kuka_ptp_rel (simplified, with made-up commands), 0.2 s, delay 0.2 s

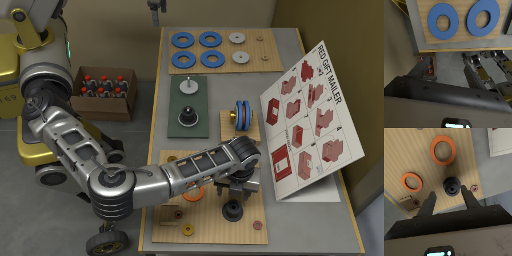R joints 113 68 -123 82 -80 80 -51, 454 -454 93, 0 0 -100, 88 -47 0, 60. L joints 112 62 -111 101 -80 87 4, 441 323 141, 0 0 -100, -54 -84 0, 83. Torso joints 416. Base. Camera 234 -788 909, 17 57 -80, 96 -29 0

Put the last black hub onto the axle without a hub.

R: PTP_REL {A1 -0.52, A2 0.17, A3 -0.06, A4 -0.13, A5 -0.08, A6 -0.72, A7 -0.32}
L: PTP_REL {A1 0.01, A2 -0.04, A3 0.00, A4 0.02, A5 0.00, A6 0.01, A7 0.05}
